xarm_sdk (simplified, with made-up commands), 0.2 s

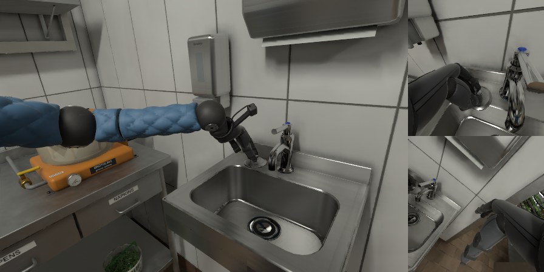R 563 -199 1252, 0 0 -100, 100 0 0, 96, tips 17 -13 122, 29 106 124, 6 107 125, -18 107 121. L 694 128 1023, 31 -39 -87, -80 -61 -2, 10, tips 16 -35 123, 25 -64 125, 6 -58 124, -13 -42 57. Camera 172 -172 1316, 68 64 -35, 66 -75 -8
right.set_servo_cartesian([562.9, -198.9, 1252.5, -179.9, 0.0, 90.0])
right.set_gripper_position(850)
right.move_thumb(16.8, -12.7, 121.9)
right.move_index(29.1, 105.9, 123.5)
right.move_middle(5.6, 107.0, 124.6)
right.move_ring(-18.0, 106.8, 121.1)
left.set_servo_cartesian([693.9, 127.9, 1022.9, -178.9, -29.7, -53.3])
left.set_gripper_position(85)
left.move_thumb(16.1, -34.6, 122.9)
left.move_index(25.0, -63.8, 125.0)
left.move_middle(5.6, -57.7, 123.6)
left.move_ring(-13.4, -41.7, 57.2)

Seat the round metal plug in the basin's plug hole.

right.set_servo_cartesian([563.3, -199.0, 1252.8, -180.0, 0.0, 90.0])
left.set_servo_cartesian([658.6, 107.4, 1017.8, -179.0, -29.7, -62.6])
left.set_gripper_position(0)
left.move_thumb(21.6, -64.2, 109.4)
left.move_index(23.0, -43.8, 117.5)
left.move_middle(5.6, -47.2, 118.1)
left.move_ring(-13.4, -42.2, 56.7)
